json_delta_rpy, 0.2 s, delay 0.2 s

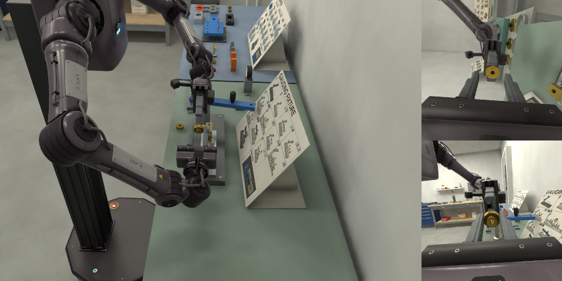R 382 -202 1087, 0 98 21, 100 0 -1, 28. L 381 -155 1097, 0 -98 -21, 0 21 -98, 46. Base. Camera 421 -1049 1754, 0 77 -64, 100 2 3

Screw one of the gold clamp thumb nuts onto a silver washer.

{"right": {"grip": 0.00}, "left": {"position": {"x": -0.8, "y": -0.9, "z": -1.0}}}
